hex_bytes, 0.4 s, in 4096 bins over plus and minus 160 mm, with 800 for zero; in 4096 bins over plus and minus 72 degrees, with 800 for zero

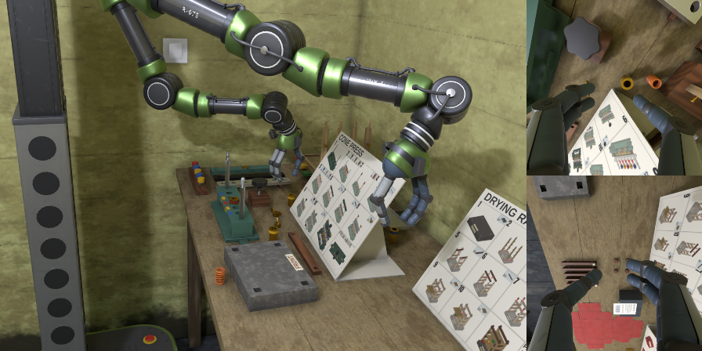R 276 414 891, 0 100 0, 94 0 33, 34, tips 0 -26 146, 12 25 147, -12 25 147. L 101 583 1546, -2 100 -1, 77 2 63, 54, tips 0 36 145, 12 -35 147, -12 -35 147. Base. Camera 700, 2 36 93, 100 -5 0

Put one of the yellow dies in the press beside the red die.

7FD804801800800800B9D8008008008008008008008008007FD84192B8097F8814921800800800800800800800800800800800800
